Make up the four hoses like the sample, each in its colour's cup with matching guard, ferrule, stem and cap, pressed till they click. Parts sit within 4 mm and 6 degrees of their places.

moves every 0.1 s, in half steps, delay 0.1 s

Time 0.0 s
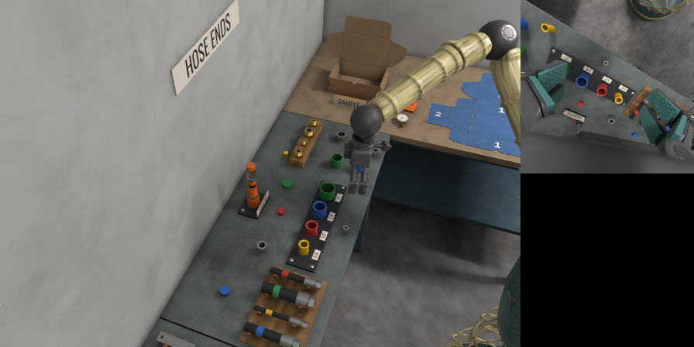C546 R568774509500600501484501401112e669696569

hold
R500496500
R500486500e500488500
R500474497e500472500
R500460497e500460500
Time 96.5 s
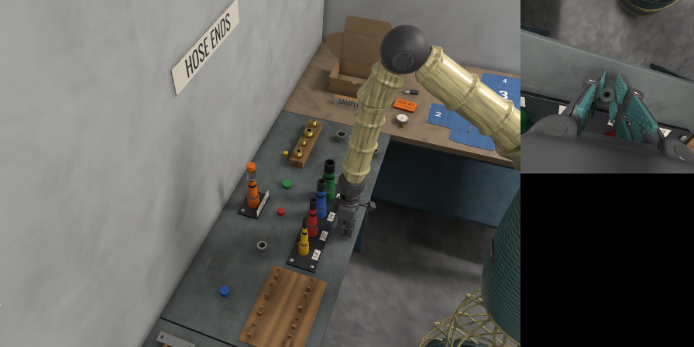C546 R564838510500600500462500407018e584663508

R500494500
R499474499
R494450497
R483424492
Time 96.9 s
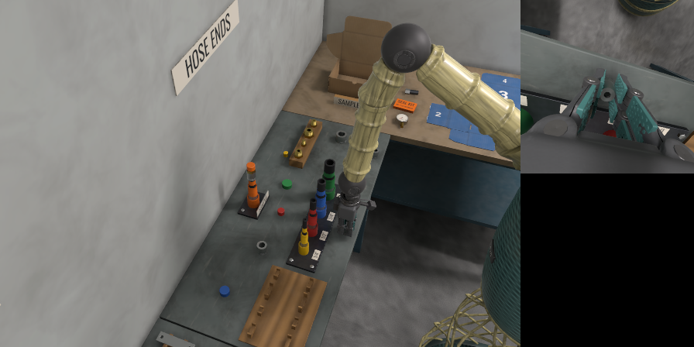C546 R564833510500600500462500407018e588658508

R470408485
R460402480e561432496
R458404477
R455404480
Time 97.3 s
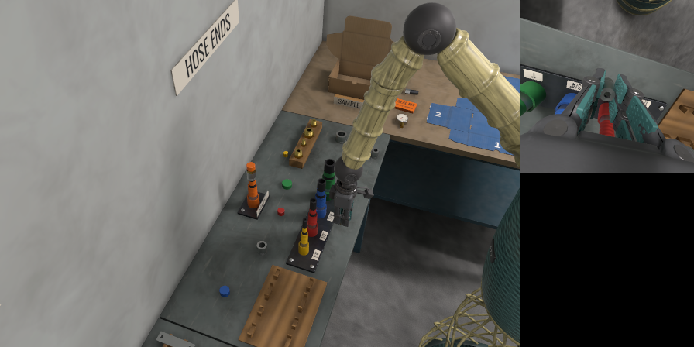C546 R557815507500600500462500407018e600644506

R456404479
R455404477
R453406476
R450408476
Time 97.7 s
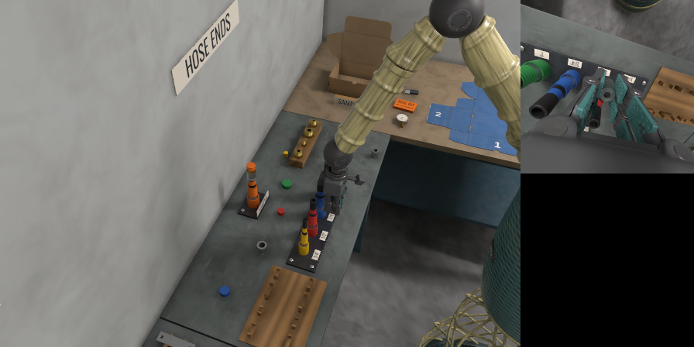C546 R548794502500600500462500408018e611634503

R445418473
R432454466
R424496461
R429520466
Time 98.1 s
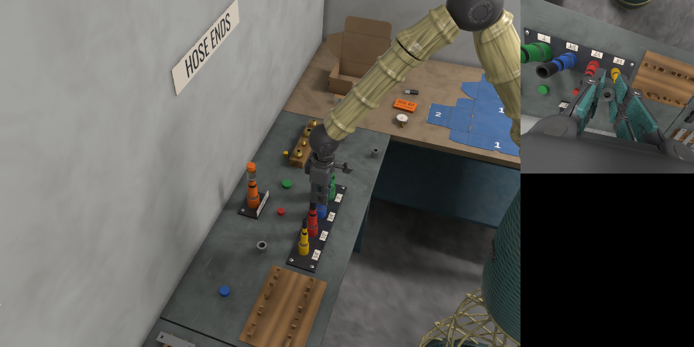C546 R533781495501600500462501408018e610633498

R450522476
R477512489e482516501
hold
R500498500
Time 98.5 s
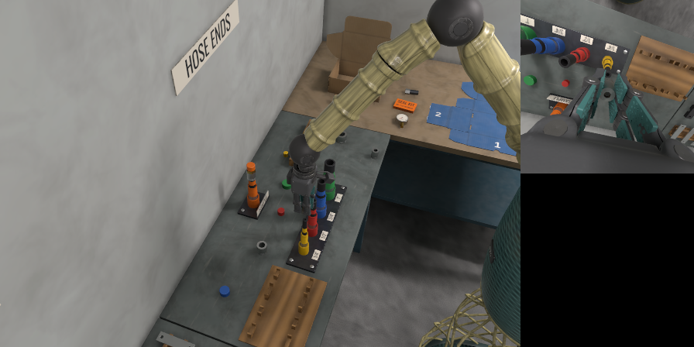C546 R526784491501600500462500408018e605637497

hold
hold
hold
R506516500
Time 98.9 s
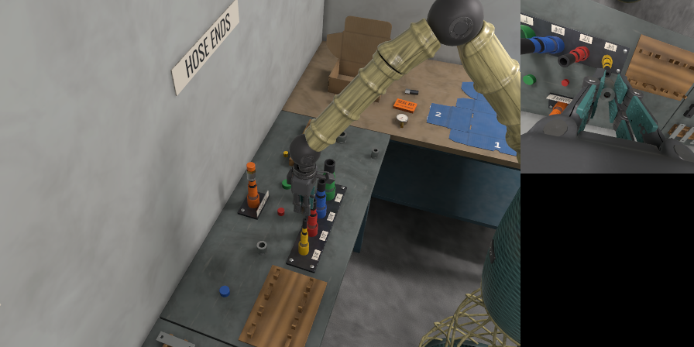C546 R526784491500600500462500408018e605637497

R507534499
R506542497
R503538497
R503530500
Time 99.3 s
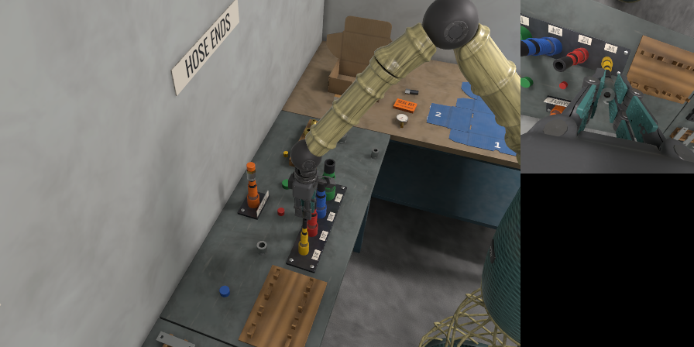C546 R526791491501600500462500407018e601641496

R503524500
R501528499
R500534500
R500530500
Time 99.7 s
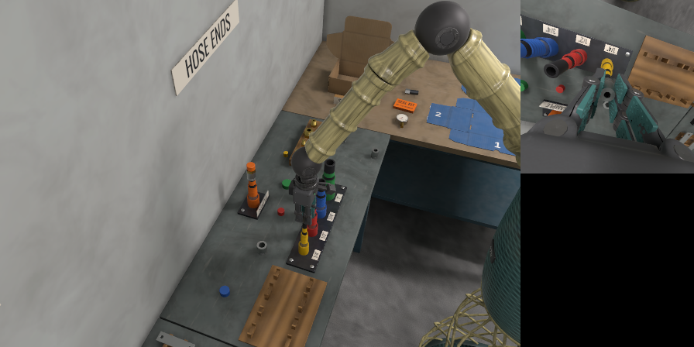C546 R527797491501600500462500407018e597644496

R501522499
R501512499
hold
hold
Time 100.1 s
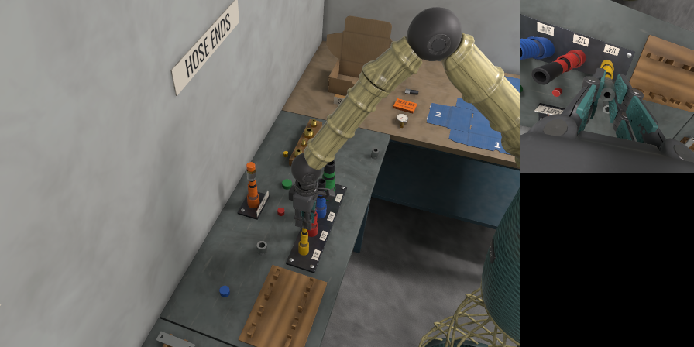C546 R527801491500600500462500407018e595646496

R500500500500500500530
hold
hold
hold
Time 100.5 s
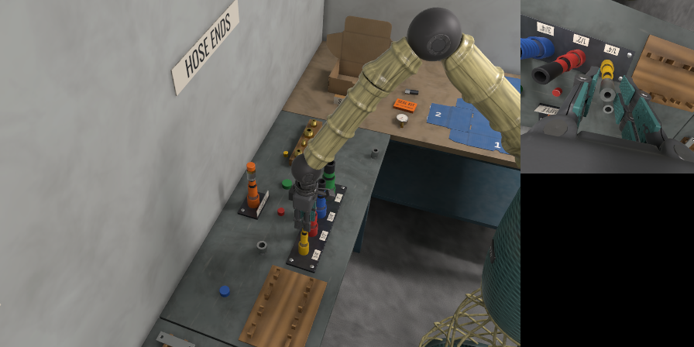C546 R527801491500600500462500407048e595646496

R500486500
R500462500
R510444513500500500503
R530440538
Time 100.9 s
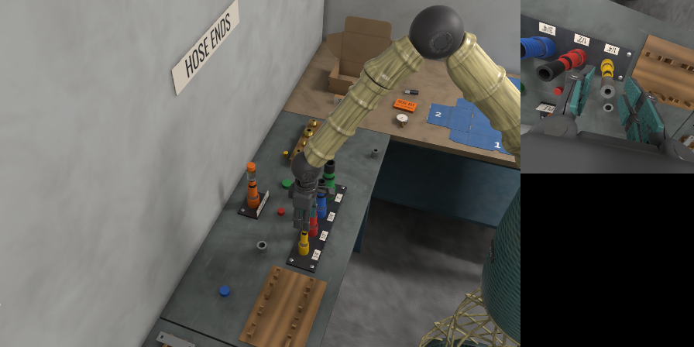C546 R527796491500600500462500407048e600642497

R544452564
R554470582
R558482589500500500500e551476565
R561486589
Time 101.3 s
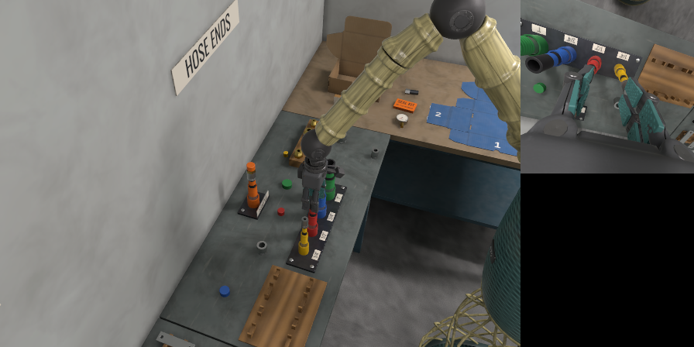C546 R537787506500600500462500408051e612635508

R561490589
R561494589
R561502589
R561512589
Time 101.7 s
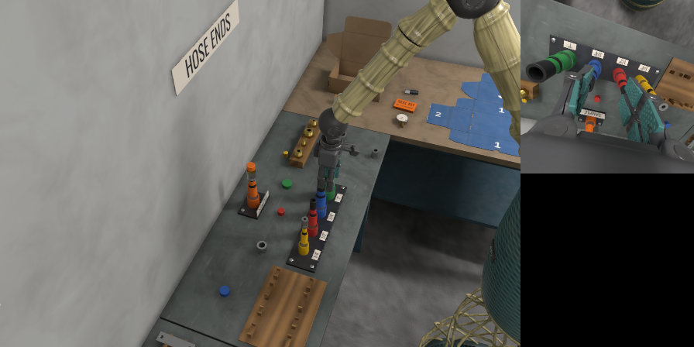C546 R552786528500600500462499407051e623632521

R558522586
R558528586
R558534586
R557536585e526520559
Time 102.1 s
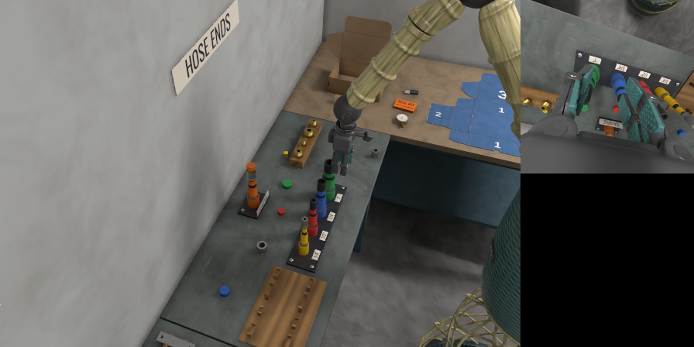C546 R564791544500600499462499407051e629634534

R558538583
R558540583
R557542582
R555542580
